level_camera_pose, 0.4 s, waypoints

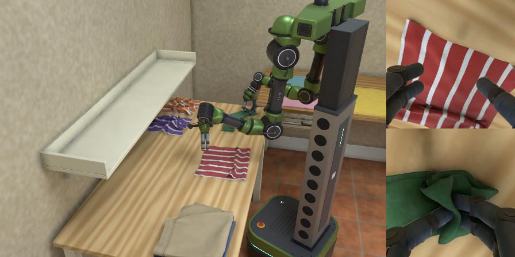R 346 1165 2166, 3 100 1, 95 -3 30, 0, tips 0 -5 141, 12 9 144, -12 9 144. L 34 1051 1610, 0 100 -1, -6 1 100, 60, tips 0 39 145, 12 -38 147, -12 -38 147. Base. Camera 1182, -1 51 86, 100 2 0
R586791791503600501595497530000t500500500i500500500m500500500 L508763652500600499494501600060t500500500i500500500m500500500 B500500500

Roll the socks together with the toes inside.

R586791791502600500595498530000t500514493i500486494m500485494 L508763652499600499494501600060i500499500m500500501
